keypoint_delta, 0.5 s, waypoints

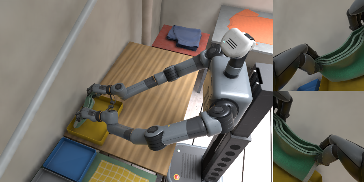R -308 1093 918, -62 78 12, -76 -63 16, 6, tips 17 36 124, 25 59 126, 6 59 125, -13 53 121. L -342 1086 743, -63 77 12, 76 64 -14, 6, tips 17 -35 124, 24 -58 126, 6 -57 126, -13 -49 121. Base. Camera 1234, 0 75 66, 100 0 0

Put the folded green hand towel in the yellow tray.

R506510497494495504504503502t504531486i498480492m500490496r500497499 L504509497496496501505504500t504468485i498521491m500512494r501501500 B500500500
